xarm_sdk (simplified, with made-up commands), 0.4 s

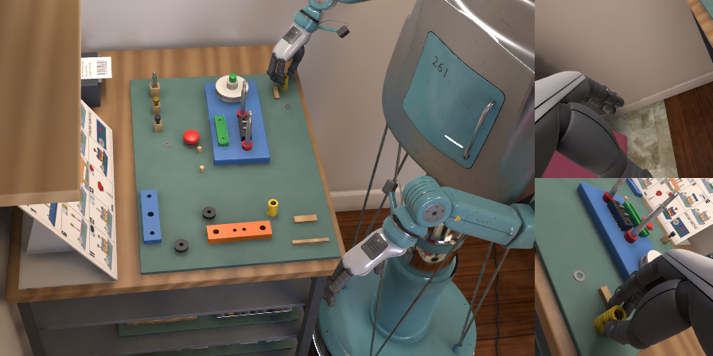R 119 -490 826, 3 0 -100, 99 11 3, 14, tips 15 31 125, 24 60 126, 7 60 125. L 390 124 921, 0 0 -100, -100 0 0, 96, tips 15 12 123, 21 -106 124, 4 -106 125. Base. Camera 1028 626 2105, -41 -51 -76, -83 55 8
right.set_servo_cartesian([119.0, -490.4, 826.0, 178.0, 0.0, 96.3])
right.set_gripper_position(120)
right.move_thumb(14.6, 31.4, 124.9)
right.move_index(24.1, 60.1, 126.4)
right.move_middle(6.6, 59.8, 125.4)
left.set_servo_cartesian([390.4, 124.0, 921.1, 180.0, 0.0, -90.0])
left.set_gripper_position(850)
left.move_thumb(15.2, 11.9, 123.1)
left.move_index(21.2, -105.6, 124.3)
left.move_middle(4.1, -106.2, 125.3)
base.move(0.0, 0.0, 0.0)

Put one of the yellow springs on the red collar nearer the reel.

right.set_servo_cartesian([119.9, -490.3, 834.2, 178.0, 0.0, 96.3])
right.set_gripper_position(0)
right.move_thumb(15.7, 40.6, 122.9)
right.move_index(22.9, 54.8, 125.1)
right.move_middle(6.6, 57.5, 124.7)
left.set_servo_cartesian([390.4, 124.2, 921.1, 180.0, 0.0, -90.0])
base.move(-0.1, -0.1, 0.0)
